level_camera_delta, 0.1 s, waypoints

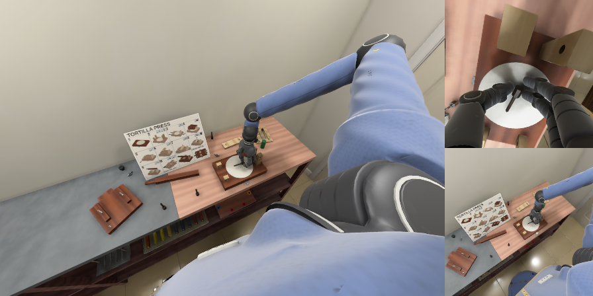R 139 764 551, 0 100 -1, 62 0 -79, 15, tips 0 -21 177, 15 17 178, -15 17 178. Base. Head -30 49. Camera 1705, 0 75 66, 100 0 0

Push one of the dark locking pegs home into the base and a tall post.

R501504498499500500493t500504500i500495500m500496500 B500500500 E502500
